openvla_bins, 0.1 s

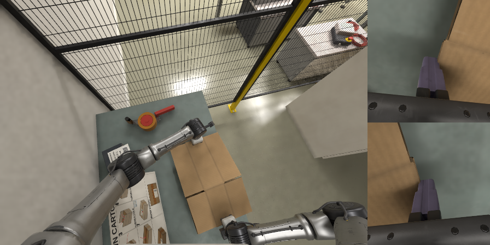R 199 472 698, 1 38 92, 33 87 -36, 0. L 55 88 846, 0 35 94, 33 88 -33, 0. Base. Head 0 69. Camera 1758, 0 -36 -93

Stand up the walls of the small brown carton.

126 120 124 129 128 129 1 128 123 122 128 129 129 0 128 128 128 128 128
